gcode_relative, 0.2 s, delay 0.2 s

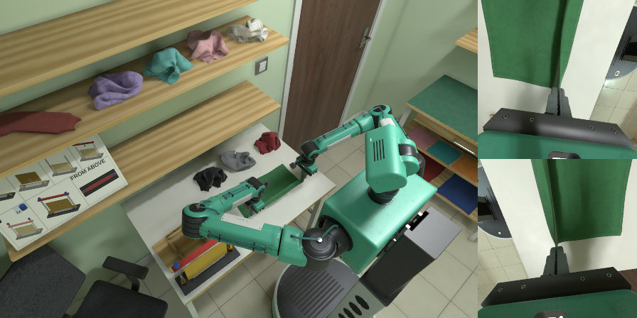R 462 -189 76, -1 1 -100, 100 -2 -1, 2. L 471 158 77, 0 1 -100, -100 4 0, 2. Base. Camera -85 673 1405, 50 -39 -77, -63 -78 -1

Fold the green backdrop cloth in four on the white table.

T1 G91 G1 X20.2 Y0.0 Z-0.4 A0.0 B0.0 C0.0 S0.0
T2 G91 G1 X19.7 Y0.3 Z0.6 A-0.1 B-0.1 C0.0 S0.0
